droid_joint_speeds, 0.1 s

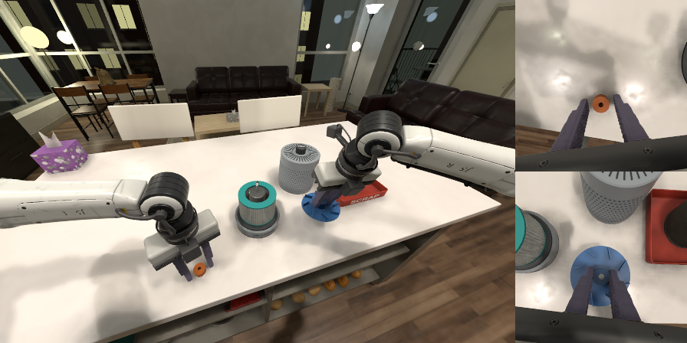R joints 86 55 -79 118 -104 89 57, 475 -223 101, 30 2 -95, 9 -100 0, 26. L joints 90 37 -98 121 -94 83 114, 359 122 17, 0 1 -100, 50 -86 -1, 44. Torso joints 373. Base. Head -5 38. Camera 156 -8 475, 78 -7 -62, -9 -100 0

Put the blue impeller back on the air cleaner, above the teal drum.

[0.24, -0.42, 0.20, -0.22, 0.28, 0.18, -0.13, 0.84, -0.02, -0.01, -0.01, 0.01, -0.03, -0.01, 0.02, 0.66, 0.000, 0.000, 0.000, 0.00, 0.00, 0.00]
